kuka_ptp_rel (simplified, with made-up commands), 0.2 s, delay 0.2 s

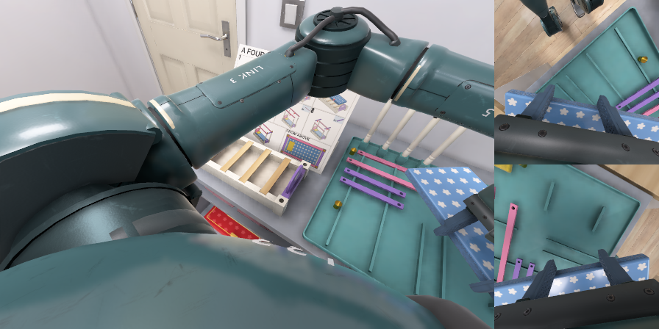R joints 119 37 -125 93 -68 73 89, 499 -214 174, 1 -2 -100, -68 -73 0, 70. L joints 99 -5 -94 83 -80 87 44, 388 -113 173, -1 1 -100, 68 73 0, 71. Torso joints 390. Base. Head 46 49. Camera 84 56 495, 46 47 -75, 72 -70 0

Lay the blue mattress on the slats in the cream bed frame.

R: PTP_REL {A1 0.04, A2 0.11, A3 -0.02, A4 0.10, A5 -0.03, A6 -0.02, A7 -0.01}
R: GRIP(69.8)
L: PTP_REL {A1 0.02, A2 -0.09, A3 0.00, A4 -0.04, A5 0.00, A6 0.02, A7 0.05}
L: GRIP(70.9)
SET_base({forward 0.0, left 0.9, turn_left 0.99})
